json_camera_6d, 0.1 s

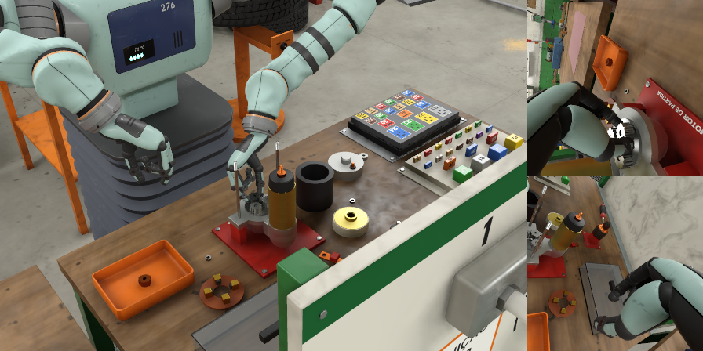R -167 3 911, 4 80 60, 98 9 -18, 14, tips 12 21 105, 13 58 105, 5 37 62. L -20 36 1146, 30 92 26, 79 -39 48, 8, tips 12 -25 104, 13 -54 105, 5 -37 53. Base. Camera 795, -3 -80 -60
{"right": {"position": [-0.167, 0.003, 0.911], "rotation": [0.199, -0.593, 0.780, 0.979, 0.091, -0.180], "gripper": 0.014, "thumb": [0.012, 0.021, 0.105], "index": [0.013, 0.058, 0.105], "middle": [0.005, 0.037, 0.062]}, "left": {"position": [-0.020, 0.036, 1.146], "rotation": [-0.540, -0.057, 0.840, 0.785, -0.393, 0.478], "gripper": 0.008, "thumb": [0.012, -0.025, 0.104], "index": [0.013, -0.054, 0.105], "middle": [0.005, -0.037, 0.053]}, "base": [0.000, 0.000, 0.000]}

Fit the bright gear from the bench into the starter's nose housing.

{"right": {"position": [-0.167, 0.003, 0.911], "rotation": [0.199, -0.593, 0.781, 0.979, 0.092, -0.180], "gripper": 0.015, "thumb": [0.012, 0.021, 0.105], "index": [0.013, 0.058, 0.105], "middle": [0.005, 0.037, 0.061]}, "left": {"position": [-0.020, 0.036, 1.146], "rotation": [-0.540, -0.057, 0.840, 0.785, -0.394, 0.479], "gripper": 0.008, "thumb": [0.012, -0.024, 0.104], "index": [0.013, -0.055, 0.105], "middle": [0.005, -0.037, 0.054]}, "base": [0.000, 0.000, 0.000]}
